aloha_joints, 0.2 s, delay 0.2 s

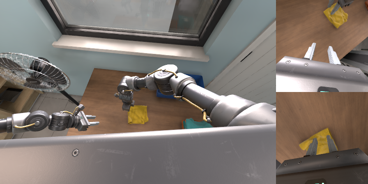R joints 60 -14 -117 55 -58 -14 88, 419 49 59, 0 0 -100, 96 -28 0, 32. L joints 39 65 -98 118 -14 -19 59, 311 259 146, 21 -52 -83, -80 -58 16, 41. Torso joints 937. Base. Camera 115 -3 854, 48 -3 -88, -6 -100 0
[0.685, 1.138, -1.715, 2.064, -0.246, -0.333, 1.038, 0.38, 1.045, -0.236, -2.037, 0.966, -1.015, -0.240, 1.539, 0.29, 0.937, 0.000, 0.000, 0.000]

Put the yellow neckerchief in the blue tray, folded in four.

[0.685, 1.138, -1.715, 2.064, -0.247, -0.333, 1.038, 0.38, 1.069, -0.255, -2.099, 0.948, -0.985, -0.181, 1.278, 0.29, 0.937, 0.000, 0.000, 0.000]
